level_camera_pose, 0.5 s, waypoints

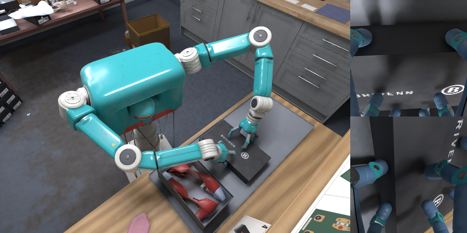R 233 866 428, 52 80 31, 85 -50 -15, 57, tips 0 -39 123, 32 0 122, 0 32 122, -40 0 123. L 325 868 509, -23 93 -28, 97 20 -12, 102, tips 0 59 123, 59 0 123, 0 -57 124, -56 0 123. Base. Camera 925, 0 80 60, 100 0 0
R558717357552580531585450485057t500500500i500500500m500500500r500500500 L581717377477593472597520488102t500500500i500500500m500500500r500500500 B500500500

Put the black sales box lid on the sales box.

R557692356553579532585449485053t500503500r506500500 L578693375477593472597520487087t500494501i496500501
